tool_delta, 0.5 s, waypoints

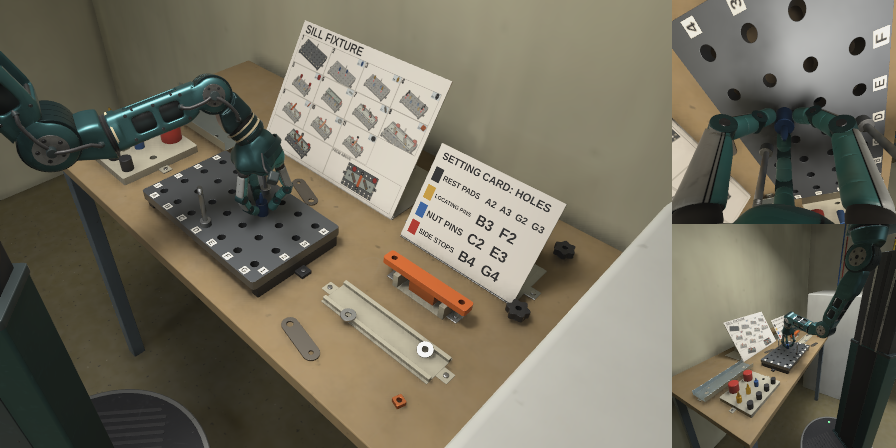R -137 703 872, 0 100 0, -99 0 10, 25, tips 0 -20 152, 18 10 152, -18 11 152. Base. Camera 776, 1 66 76, 100 -1 0

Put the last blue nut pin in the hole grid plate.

R470549444502502504512t500494501i505503500m495503500 B500500500
